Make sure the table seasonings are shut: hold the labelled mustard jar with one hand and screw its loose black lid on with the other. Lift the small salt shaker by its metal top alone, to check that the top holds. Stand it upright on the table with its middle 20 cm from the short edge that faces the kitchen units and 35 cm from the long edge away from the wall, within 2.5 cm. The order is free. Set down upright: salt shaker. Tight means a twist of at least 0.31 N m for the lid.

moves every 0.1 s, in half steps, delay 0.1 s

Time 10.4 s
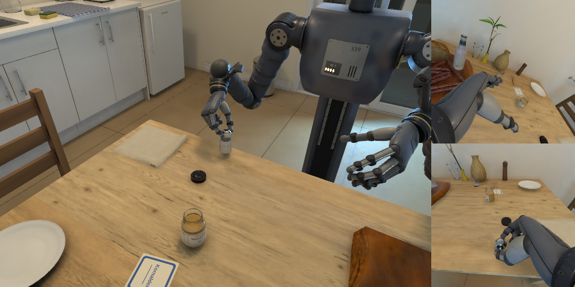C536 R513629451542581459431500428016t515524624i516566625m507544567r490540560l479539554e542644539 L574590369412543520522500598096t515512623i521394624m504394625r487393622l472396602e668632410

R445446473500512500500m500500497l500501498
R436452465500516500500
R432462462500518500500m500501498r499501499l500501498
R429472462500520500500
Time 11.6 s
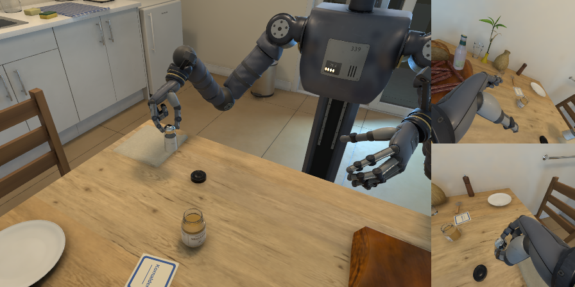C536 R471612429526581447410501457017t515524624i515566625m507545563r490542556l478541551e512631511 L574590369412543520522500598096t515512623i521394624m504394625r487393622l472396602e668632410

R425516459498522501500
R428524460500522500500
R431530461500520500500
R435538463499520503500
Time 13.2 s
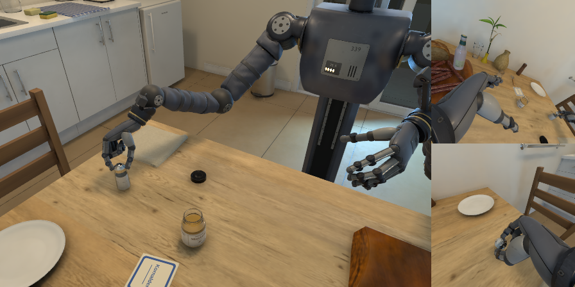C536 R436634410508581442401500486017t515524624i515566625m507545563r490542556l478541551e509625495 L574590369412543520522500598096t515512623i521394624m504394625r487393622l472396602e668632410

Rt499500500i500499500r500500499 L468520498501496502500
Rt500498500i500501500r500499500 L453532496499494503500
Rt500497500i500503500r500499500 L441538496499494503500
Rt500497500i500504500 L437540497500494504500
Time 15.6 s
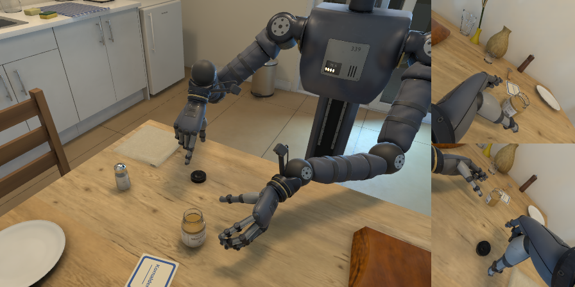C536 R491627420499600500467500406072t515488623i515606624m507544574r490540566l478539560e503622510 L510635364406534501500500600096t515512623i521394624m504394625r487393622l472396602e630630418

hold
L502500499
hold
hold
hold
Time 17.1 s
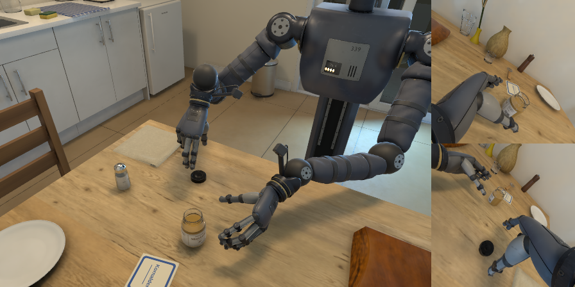C536 R492629420500600500468500405096t515488623i524606624m507605626r490540566l478539560e504623511 L511635364406534500500500600096t515512623i521394624m504394625r487393622l472396602e630630418

R500520500t500511501i500485501m500489499 L483506499e489488490
R500538500t500513501i500486501m500489500 L471512499i500506501m500505500r500505500l500503502e479480485
R500550500t500510500i500494500m500494500 L461518498t500494500i500504500m500505500r500505500l500504502e468474490
R500556500t500506500m500496500r500500499l501500499 L455518500t500494501m500501500e458470498
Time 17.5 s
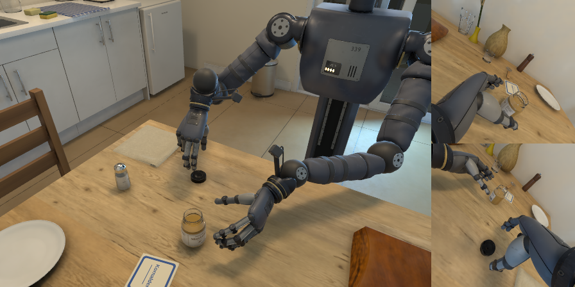C536 R492634420500600500468500405080t515498624i524592625m506595625r490540566l478539560e505625512 L507636364406534500500500600094t515508624i521400625m504398625r488398622l472399604e627628416

R500558500i500498500m500497500r499500500l501500500 L453516501t500480502i500509501m500505500e453466501
R500552500t500503500i500497500m500495500r499500500 L458514500t500495501i500503500m500502500e455468504
R500540500t500507500i500498500m500497500r500501500 L467512499t500503499i500499500r500501500e461474505
R503530501t500502500i500498500m500497500r501500500 L477510500e473480505
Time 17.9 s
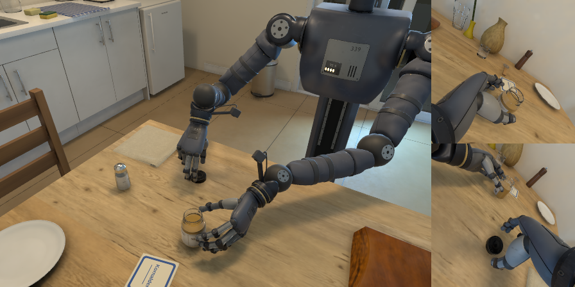C536 R492644420500600500467500405071t515504624i524589626m506591625r490540566l479539559e509628516 L498640364406534501501500600077t515496626i521406626m504402625r488402622l472402605e617621416

R503520501t500506500i500498500m500498500 L485506502t500506499e480484503
R500514500t500498500i500499500 L489504502e488486500
R500506500 Le493490497
R500502500 L497502499
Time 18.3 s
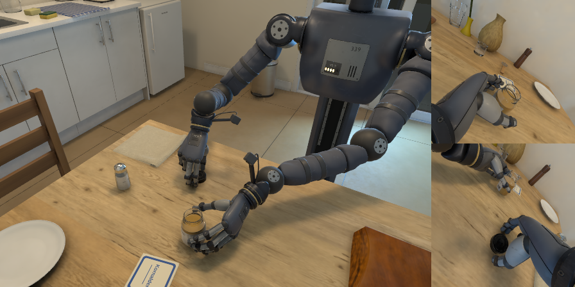C536 R492650420500600500468500405062t515509624i524586626m506587625r491540566l479539560e510630517 L493642364406534501500500600085t515503624i521403626m504403625r488403622l472402605e612617417

R500502500i500501500
hold
hold
R500500500t500505500i500497500m500496500 Lt500496500i500503500m500504500r500504500
R500498500i500496500m500495500 Li500504500m500505500r500505500l500501500e502496492
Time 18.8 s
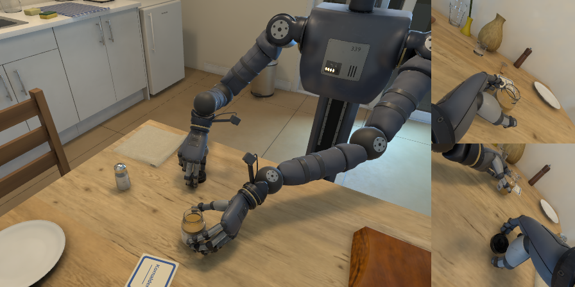C536 R492651420499600500468500405065t515507624i524587626m506587625r491540566l479539560e510630517 L493642364406534500500500600085t515503625i521403626m504403625r488403622l472402605e612616417

Rt500505500 Lt500496500i500504500m500505500r500505500
Rt500505500i500496500m500495500 Lt500496500i500504500m500505500r500505500l501500500e503494489
Rt500504500i500495500m500495500 Lt500496500i500504500m500505500r500505500l500506503
Rt500504500m500495500 L500498500t500496500i500504500m500505500r500505500l501514504e502494492
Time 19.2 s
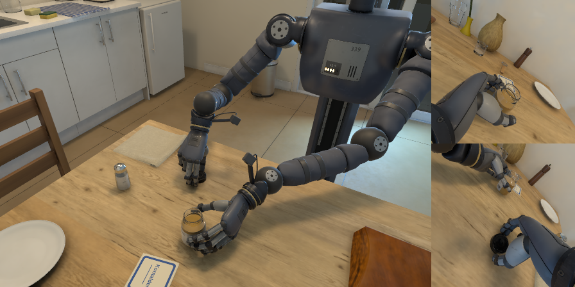C536 R492651420500600500468500405055t515512624i524583626m506582625r491540566l479539560e510630517 L493642364406535500500500600075t515499625i521408626m504409625r488408622l472403606e612616415

Rt500504500i500495500m500495500 Lt500496500i500504500m500505500r500505500l500507503e502494492
Rt500504500i500495500m500495500 Lt500496500i500504500m500505500r500505500l500503501
Rt500499500i500495500m500499500 Lt500496500i500504500m500505500r500505500l500504500
Rt500502500i500499500 Lt500496500i500504500m500505500r500505500l500505500
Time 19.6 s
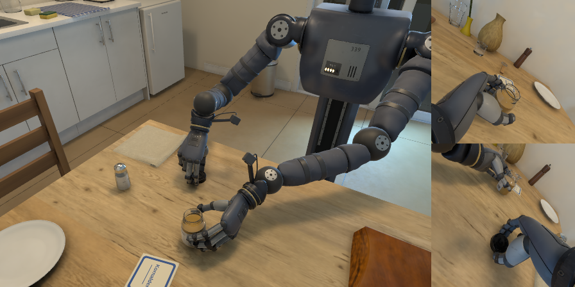C536 R492651420500600500468500405047t515515624i524577626m506576625r491540566l479539560e510630517 L493642364406535500500500600065t515494625i521413626m504415625r488415622l472411609e613615414

Rt500509499i500498499m500498499r499500499l500500499 Lt500496500i500504500m500505500r500505500l500504500
Rt501516498i500496499m500494499r500500497l500500497 Lt500496500i500504500m500499500r500505500l500503500
Rt501515498i499494499 Lt500501500i500505500r500505500l500504500
Rt501514498i499491499m500492498r500500497 Li500505500m500498500r500505500e501494494
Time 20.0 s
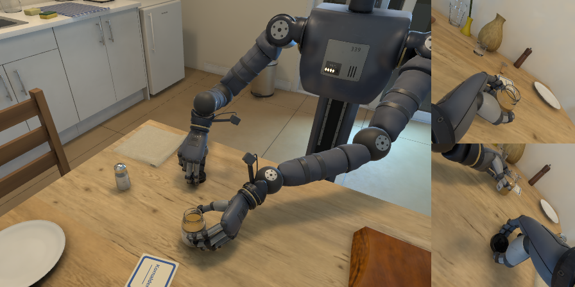C536 R492650420499600500468500405045t515517624i524577625m506576625r490540565l479539559e510630517 L493642364406535500500500600058t515491625i521418626m504418625r488420622l472417609e613615414

Rt501514498m500491498r500500497l501501497 Li500505500r500499500l500503500
Li500505500r500499500l500504500e500492493
Rm500492498r500500497 Lt500497500i500501500m500501500r500501500l500502500
Rr500500497l500500498 Lt500491500i500503500m500502500r500501500
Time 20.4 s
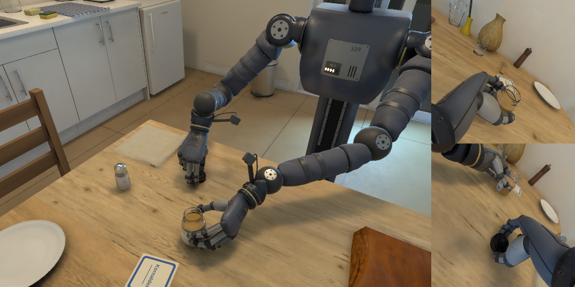C536 R492650420499600500467500405044t515517624i524576625m506575625r490540562l479540556e510630517 L493642364406534500500500600059t515493625i521422626m504416625r488422622l472421609e613613413

Lt501485499i500506499m500504499r500502500
Rr500501497l500500498 Lt501484499i500507499r500502500
Lt501484498i500510498m500504499l500501500
R502494499t502520496i499490498m499491497l500501499 Li500511499m500504500r500503499l500502500
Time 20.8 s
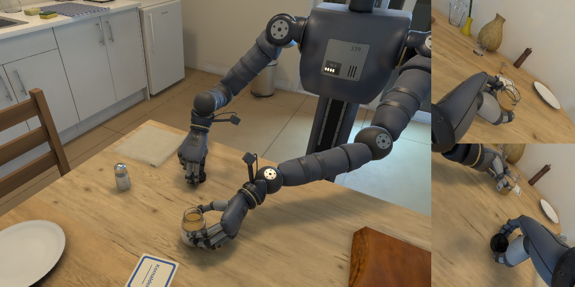C536 R492651420499600500467500405044t515517624i524576625m507575625r491540558l479540553e510630517 L493642364406535500500500600055t515490625i521422626m504419625r488422622l472423609e613613413

R501474497t503534490i498483496m499484495r499502500
R500450493500496500500t505545483i498477494m499478492r499502500 Lt500485499
R497426480500488500500t505545482i498476494l500501499
R497410462502482499500t505546482i497475494m500477492r500501499
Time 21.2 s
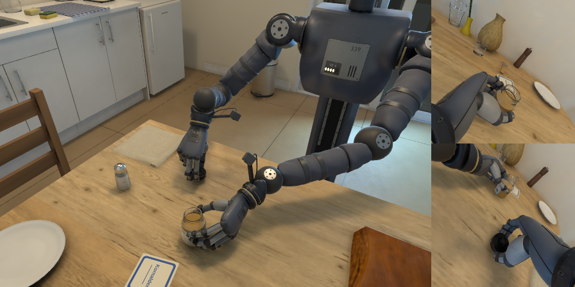C536 R492645419499600500468500405042t515518624i524576625m506574625r490542557l479541552e509628515 L493642364406535500500500600054t515490624i521422626m504420625r488422621l472424609e613613413

R495412442502478499500t505545482
R493424424500478500500i496475493
R492442411500478500500
R492454404500478500500
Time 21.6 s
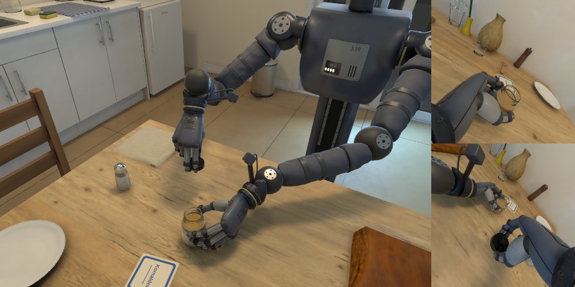C536 R491629410500600501481501402042t515519624i524576626m506574625r490543556l478542551e502619499 L493642364406535500500500600054t515490624i521423626m504420625r487422621l472424609e613613413

R492466399498476501500
R491474395498478501500
R490484393497478499500
R491490395497478499500
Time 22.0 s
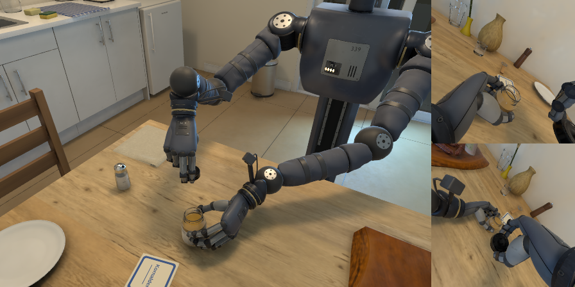C536 R489619386500600501500501400042t515518624i523576625m506574625r490543556l478542551e503607478 L493642364406535500500500600054t515490624i521423626m504420625r487422621l472424609e613613413

R490496405498480501500
R493498420498484501500
R495502442498490501500
R496502460498494501500
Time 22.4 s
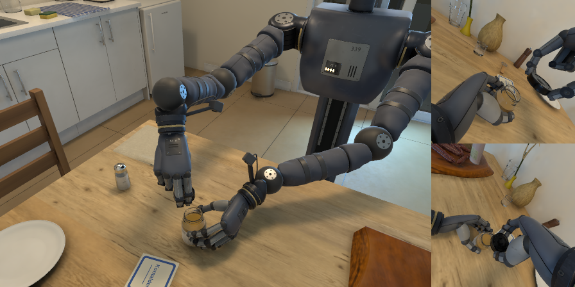C536 R487618366501600501515501401042t515518624i523576625m506574625r490543556l478542551e510590459 L493642364406535500500500600054t515490624i521423626m504420625r487422621l472424609e613613413

R497504476498496501500
R499502487
hold
hold
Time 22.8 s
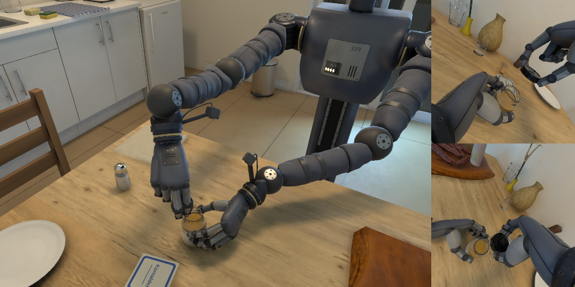C536 R486618360500600500519500402042t515518624i523576625m506574625r490543556l478542551e514581453 L493642364406535500500500600054t515490624i521423626m504420625r487422621l472424609e613613413

hold
hold
hold
hold
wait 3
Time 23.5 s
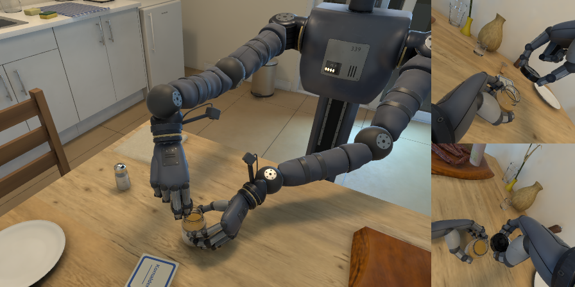C536 R486618360500600500518500402042t515518624i523576625m506574625r490543556l478542551e514581453 L493642364406535500500500600054t515490624i521423626m504420625r487422621l472424609e613613413

hold
R510510508
R519520516
R524530523499498498500 L500500500
R524530523
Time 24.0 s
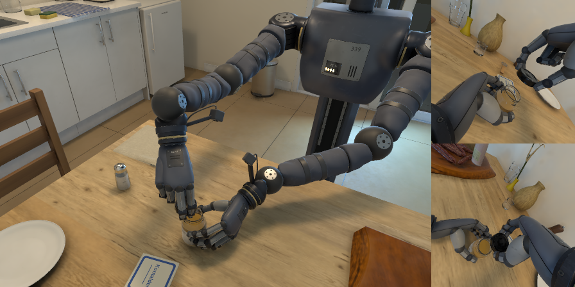C536 R489621362500600500518500402042t515518624i523576625m506574625r490543556l478542551e513587455 L493642364406535500500500600054t515490624i521423626m504420625r487422621l472424609e613613413

R517530516499500498500
R509526506
R504522502499500498500
R500516500
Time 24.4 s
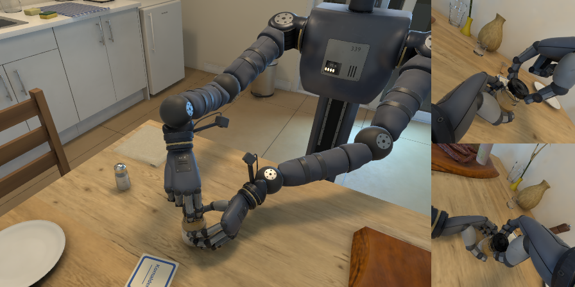C536 R492626365501600499519499402042t515518624i523576625m506574625r490543556l478542551e512596460 L493642364406535500500500600054t515490624i521423626m504420625r487422621l472424609e613613412

R500512500
R500510500
R500510500
R500506500
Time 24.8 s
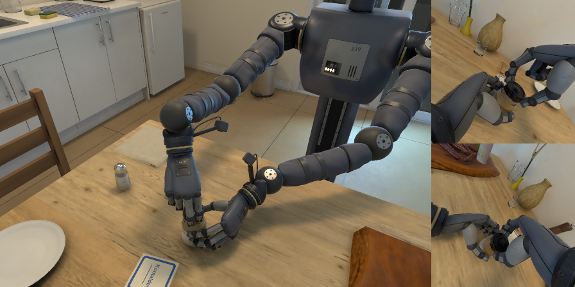C536 R492630365502600498519498402042t515518624i523576625m506574625r490543556l478542551e512598460 L493642364406535500500500600054t515490624i521423626m504420625r487422621l472424609e613613413

hold
hold
R500504500 L500502500t502479497i499512497m500504499r501502500e500496496
R500508500500504500500 L500504500t503464492i499520495m500508498r501504500e499494494
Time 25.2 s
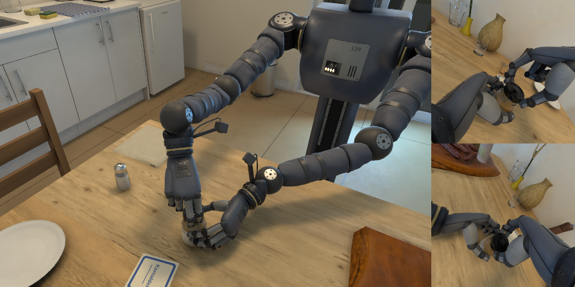C536 R492630365502600499519498402042t515518624i523576625m506574625r490543556l478542551e512598460 L493642364406535500500500600054t515490624i521423626m504420625r487422621l472424609e613613413

R501506502500524500500 L500506500t504452485i499526492m500512497r501506500e500494496
R501502502500546500500 L502506499500500500500i499527493e500496496
R501504502500568500500 Lt504452485i499529492m500513497r500507499l500502500e501498497
R502504499500582500500 L502506496m500514497
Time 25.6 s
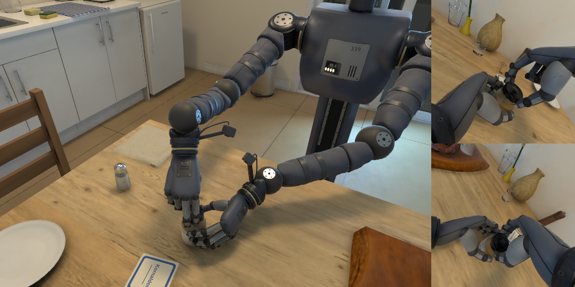C536 R492631365501600498496498400042t515519624i523576625m506575625r490543556l478542551e512602463 L493642365406534501501500600052t516488624i521423625m504421625r488422622l472425609e613612411

R502504499500588500500
R502504499500590500500
R502504499502590499500
R502504499502590499500
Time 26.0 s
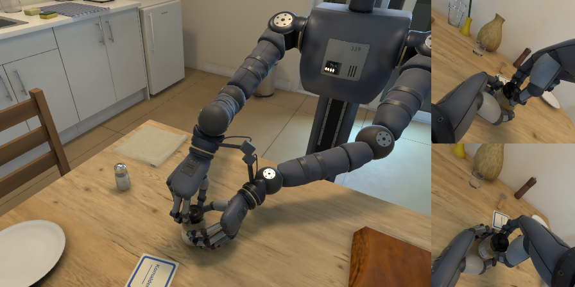C536 R492631365500600497436498423042t514519624i523576625m506575625r490543556l478542551e517607463 L493642364406534501501501600052t516488624i521423625m504421625r488423621l472426609e613612411

R502504499503592501500
R503504498503590501500
R503504498503580501500e544436442
R503504498503566501500e533424451
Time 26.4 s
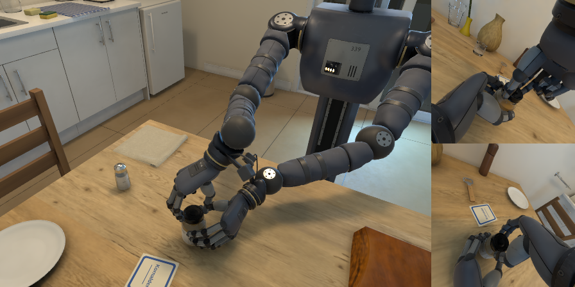C536 R493631365499600498403498478042t514519624i523576625m506575625r490543556l478542551e527602452 L493642364406534501501500600051t517488624i521423625m504421625r488423621l472426609e613612411

R500504500500540500500 Lt502452484
R500504500500516500500
hold
hold
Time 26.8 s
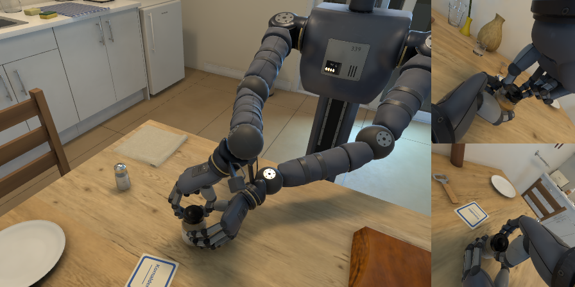C536 R493631365498600499400498502042t514519624i523576625m506574625r490543556l478542551e532592445 L493642364406534501501500600051t517488624i521423625m504421625r488423621l472426609e613612411

Rt504535489i498481496m499482494
Rt501513498i499493499m500494498
Rt500499500i500501500m500501500e491494501
Rt500498500i500502500m500502500 Lt501452484
Rt500497500i500503500m500503500
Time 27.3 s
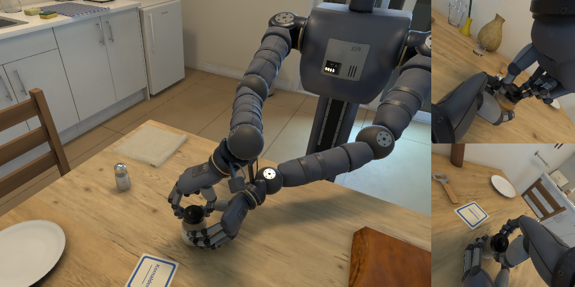C536 R493631365497600499400497502045t514517624i524577625m506576625r490543556l478542551e531591445 L493642364406534501501500600051t517488624i521423625m504421625r488423621l472426609e613612411

R499502498501494497500t500497500i500504500m500504500e489500505
R499500498501470497500t501489500i500511500m500511500r500499502l500498504e461522529
R497500499500442500500t501492500i500509500m500508500r500498506l500499503
R498502501500418500500t501495500i500504500m500504500r500499504l501498506
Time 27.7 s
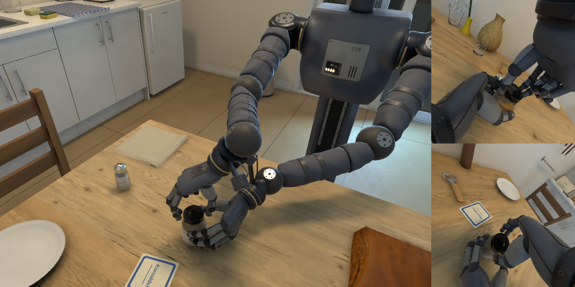C536 R493631365499600499400499493054t514513625i524582626m506581625r490543557l478541552e527592448 L493642364406534501501500600051t517488624i521423625m504421625r488423621l472426609e613612411

R500500500502402499500i500498500
R499500498502396499500t500501500r500500502l500500503
R499500498502396499500l500500502
R497500499499398498500r500500502l500500502
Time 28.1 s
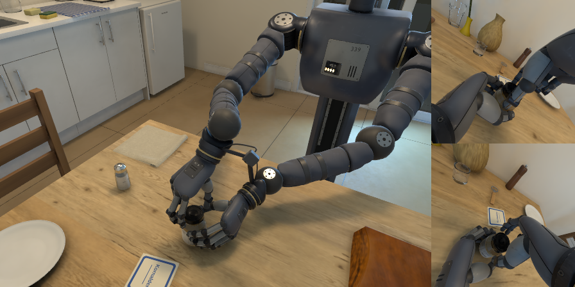C536 R493632365499600500433500426063t515508624i524585626m506585625r490541562l478540557e514602461 L493642364406534500501500600051t517488624i521423625m504421625r488423621l472426609e613612411

R496498498499398498500r500500502 Lt500453484m501513497
R496498498499402498500r500500502
R498498497499408498500r500500502
R500498496499420498500
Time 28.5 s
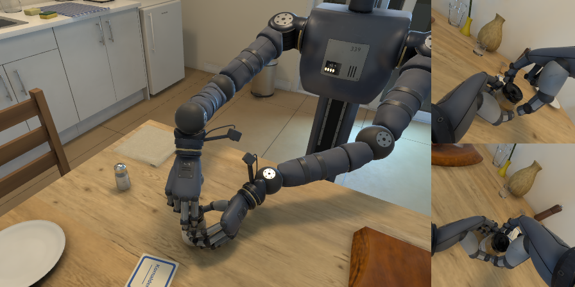C536 R492632365500600500500500400062t515508624i524585626m506585625r490541564l478539559e508599465 L493642364406534500501500600051t516488624i521423625m505421625r488423621l472426609e613612411

R500498496500436500500r500499501
R501500497500460500500r500499501
hold
R498502501
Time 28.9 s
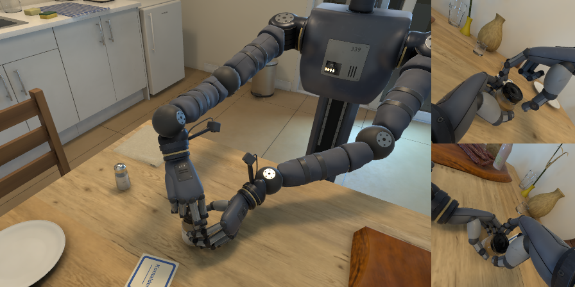C536 R492631365501600500539500408062t515508624i524585626m506585625r490540566l478539559e511589457 L493642364406534500501500600051t516488624i521423625m505421625r488423621l472426609e613612411

hold
Rt500501500i500499500m500498500
Rt500510500i500491500m500490500
R499500498500498500500t500512500i500489500m500488500
Rt500511500i500488500m500488500
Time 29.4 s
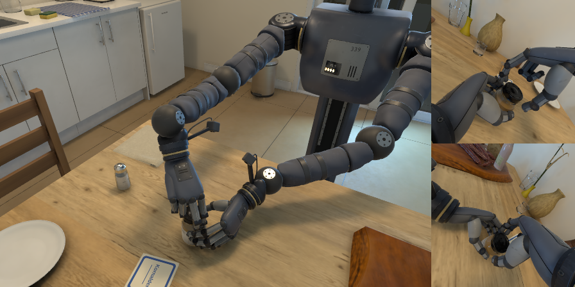C536 R492631365500600500539500408058t515510625i524583626m506583625r490540566l479539559e511589457 L493642364406534500501500600051t516488624i521423625m505421625r488423621l472426609e613612411

R499500498500502500500t500510500i500487500m500498500
R499502498t501511498i499495499m500495498r500500499
R497502499501500502500t502529493i498488497m500487495r500500497l500500498
Rt504544483i497480493m499478491l501500497
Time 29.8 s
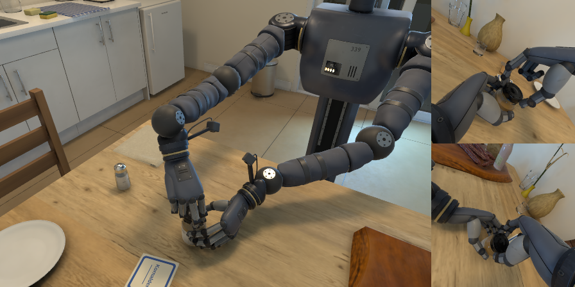C536 R492631365500600500539500408045t515516625i524575627m506576626r490540566l479539559e512589457 L493642364406534500501500600052t516488624i521423625m505421625r488423621l472426609e613612411

R499500498500500500500t504544483i498477494r500500497
R499500498500518500500t504545482i497474493m499475491r500500497l501501498
R499500498500540500500r500500497l501500498
R500500500500562500500r500500497l500500498
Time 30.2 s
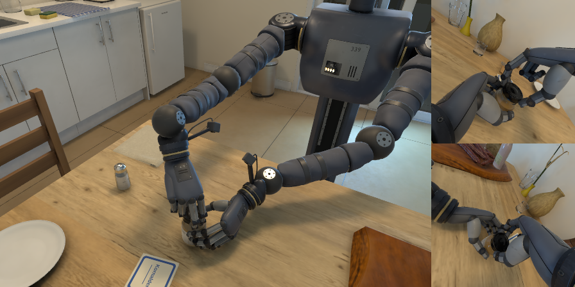C536 R492631365500600500534500406042t515519624i525575625m505575625r490540562l479540556e511591458 L493642364406534501501500600051t516488624i521423625m505421625r488422621l472426609e613612411

R500502500500578500500r500500497l500500498
R499502498498588501500
R499502498500590500500r500501498l500501498
R499502498500590500500
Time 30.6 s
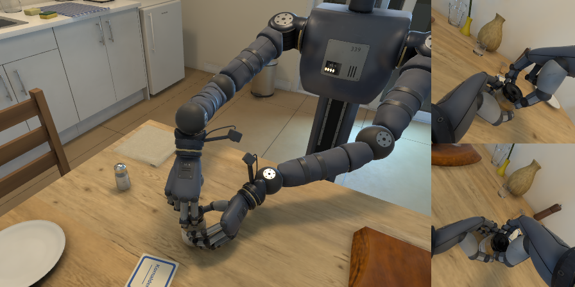C536 R492632365500600500482500402042t515518625i524575625m505574625r490540559l479540554e509600465 L493642364406534501501500600051t516488624i522423625m505421625r488422621l472426609e613612411

R499500498500590500500
R499500498500590500500t504546481m501477492r499501498l500501499
R499500498500592500500
R499500498500592500500
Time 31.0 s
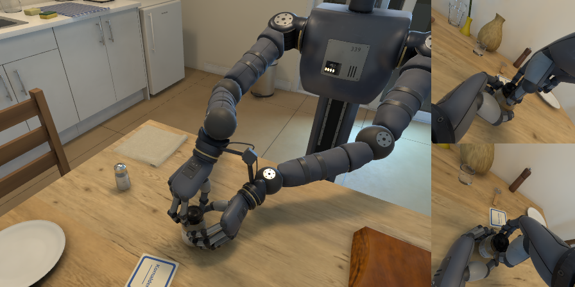C536 R492632365500600500425500433042t515518625i524575625m505574625r490541557l479541552e515601460 L493642364406534501501500600051t516488624i522423625m505421625r488422621l472426609e613612411

R499500498500590500500i497476493r500502499l500500499
R499500498501574502500
R500502500501552502500e544442456
R498500501500528500500t509546481
